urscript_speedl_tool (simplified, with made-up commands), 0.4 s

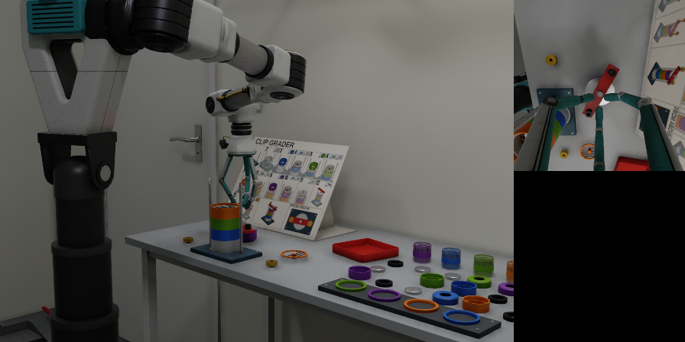R -44 378 1918, 0 100 0, 97 0 23, 22, tips 0 -18 200, 15 9 199, -15 9 200. Base. Camera 1283, 0 14 99, 100 1 0

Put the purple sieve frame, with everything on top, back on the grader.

speedl(in_tool([0.001, 0.001, 0.030, 0.00, 0.00, -0.03]), a=5)
rq_move(188)
set_thumb([0.000, -0.032, 0.000])
set_index([0.031, 0.017, 0.001])
set_middle([-0.031, 0.018, 0.000])
set_base([0.000, 0.000, 0.000])
